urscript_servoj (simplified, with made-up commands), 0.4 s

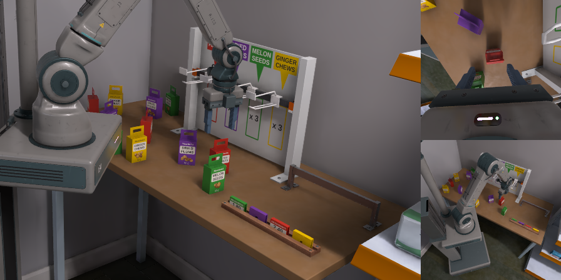R joints -24 31 7 114 0 34 -94, 456 242 156, -1 7 -100, 84 55 3, 72. Torso joints 564. Base. Camera 458 -1290 707, -2 93 -36, 100 5 8
servoj([-0.4151, 0.5338, 0.1241, 1.9970, 0.0077, 0.5854, -1.6377])
rq_move(87)
set_torso([0.564])
set_base([0.000, 0.000, 0.0000])

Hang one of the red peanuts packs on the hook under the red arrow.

servoj([-0.4438, 0.5862, 0.0949, 1.9743, 0.0160, 0.5530, -1.6685])
set_base([0.000, 0.000, -0.0001])
